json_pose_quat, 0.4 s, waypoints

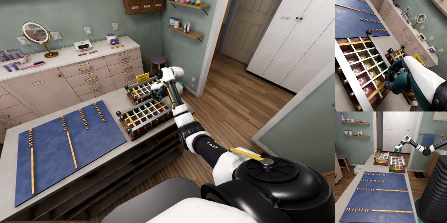R 618 -234 147, 3 0 -100, 78 62 2, 21, tips 16 28 124, 24 63 125, 6 65 125, -10 43 56, -22 42 51. Base. Head -26 48. Camera 65 -38 674, 60 -29 -75, -44 -90 0
{"arm": {"position": [0.618, -0.234, 0.147], "rotation": [0.011, 0.436, 0.900, 0.008], "gripper": 0.021, "thumb": [0.016, 0.028, 0.124], "index": [0.024, 0.063, 0.125], "middle": [0.006, 0.065, 0.125], "ring": [-0.010, 0.043, 0.056], "little": [-0.022, 0.042, 0.051]}, "base": [0.000, 0.000, 0.000], "head": [-0.452, 0.838]}

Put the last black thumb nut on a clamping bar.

{"arm": {"position": [0.554, -0.308, 0.156], "rotation": [0.002, 0.222, 0.975, 0.009], "gripper": 0.006, "thumb": [0.016, 0.045, 0.119], "index": [0.023, 0.054, 0.123], "middle": [0.006, 0.057, 0.122], "ring": [-0.011, 0.043, 0.056], "little": [-0.021, 0.041, 0.051]}}
